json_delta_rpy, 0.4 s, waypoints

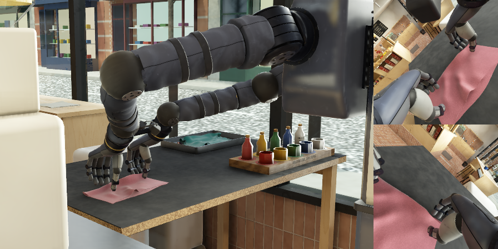R 609 159 23, 2 0 -100, 99 17 2, 26, tips 15 27 124, 21 67 125, 4 67 125, -13 68 121, -28 70 110. L 539 322 39, 9 1 -100, -98 17 -9, 37, tips 15 -20 124, 21 -72 125, 4 -73 125, -13 -72 122, -27 -75 109. Base. Camera -577 1109 430, 71 -69 -17, -70 -72 0

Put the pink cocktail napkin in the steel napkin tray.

{"right": {"position": {"x": 0.4, "y": -0.8, "z": 11.2}, "grip": 0.37, "thumb": {"thumb_x": 0.0, "thumb_y": -5.2, "thumb_z": -0.1}, "index": {"index_x": 0.0, "index_y": 4.0, "index_z": 0.0}, "middle": {"middle_x": 0.0, "middle_y": 4.0, "middle_z": 0.0}, "ring": {"ring_x": 0.0, "ring_y": 5.4, "ring_z": 0.0}, "little": {"little_x": 0.0, "little_y": 4.4, "little_z": -1.0}}, "left": {"position": {"x": 31.0, "y": 5.6, "z": 5.1}, "rotation": {"roll": -0.3, "pitch": 4.0, "yaw": 0.0}, "thumb": {"thumb_x": -0.3, "thumb_y": -0.1, "thumb_z": 0.2}, "index": {"index_x": -0.2, "index_y": 0.2, "index_z": 0.2}, "middle": {"middle_x": 0.0, "middle_y": -1.0, "middle_z": 0.9}, "ring": {"ring_x": 0.5, "ring_y": -0.9, "ring_z": 0.0}, "little": {"little_x": -0.2, "little_y": -1.5, "little_z": 0.0}}}
